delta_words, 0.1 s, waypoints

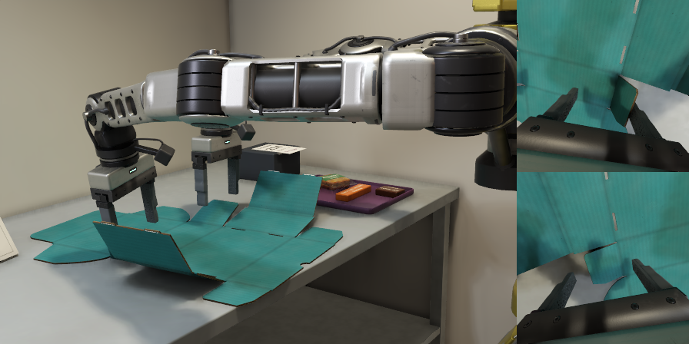R -89 351 1319, -1 100 -3, -51 -3 -86, 100. L -220 348 1104, 9 99 14, -52 17 -84, 85. Base. Camera 406, -1 23 97, 100 3 0

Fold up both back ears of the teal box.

R down 24 near 1 tipleft 1 L left 1 tipaway 0 B500500500
